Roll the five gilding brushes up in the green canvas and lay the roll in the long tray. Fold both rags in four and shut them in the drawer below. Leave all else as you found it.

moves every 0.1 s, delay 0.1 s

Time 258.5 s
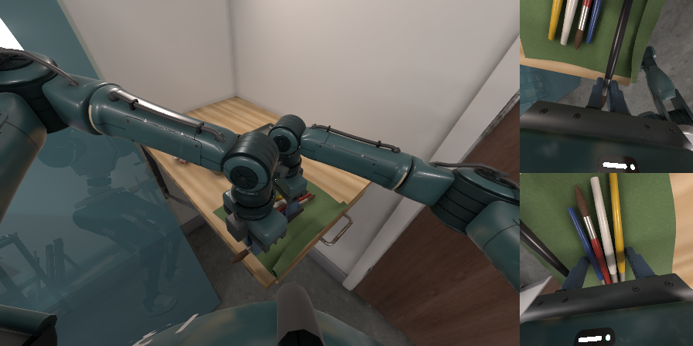C542 R516605337500600500450500586066e581557300 L499594303500600500567500426013e428523317 E508542

R500500500500500500497
hold
R500500500500500500497
hold
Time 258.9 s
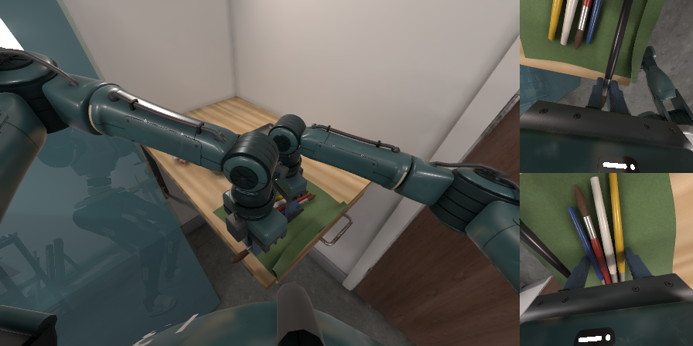C542 R516605337500600500450500586060e581557300 L499594303500600500567500426013e428523317 E508542

R500500500500500500497
hold
R500500500500500500497
hold
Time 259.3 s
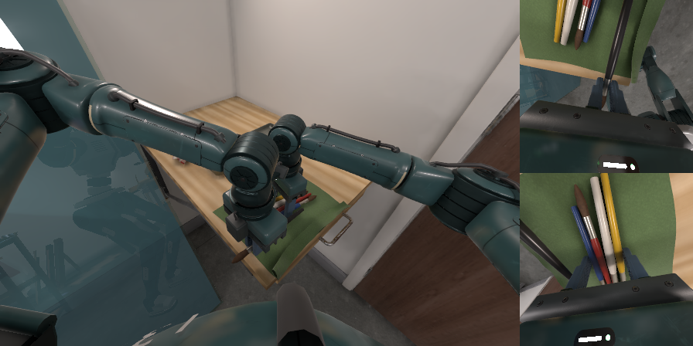C542 R516605337500600500450500586054e581557300 L499594303500600500567500426013e428523317 E508542

R500500500500500500497
hold
R500500500500500501497
hold
